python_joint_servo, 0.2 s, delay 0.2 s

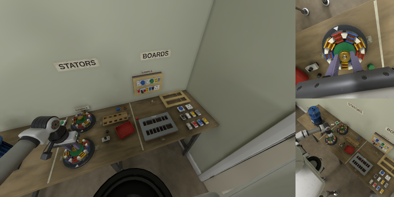R joints -95 91 96 115 92 84 168, 591 278 72, 0 0 -100, 12 99 0, 30. Torso joints 630. Base. Camera 249 -26 647, 69 -23 -68, -32 -95 0
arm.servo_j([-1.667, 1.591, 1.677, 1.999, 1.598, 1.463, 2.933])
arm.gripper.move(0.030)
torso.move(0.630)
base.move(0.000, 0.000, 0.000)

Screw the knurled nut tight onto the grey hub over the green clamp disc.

arm.servo_j([-1.667, 1.594, 1.679, 2.005, 1.606, 1.460, 2.926])
arm.gripper.move(0.041)
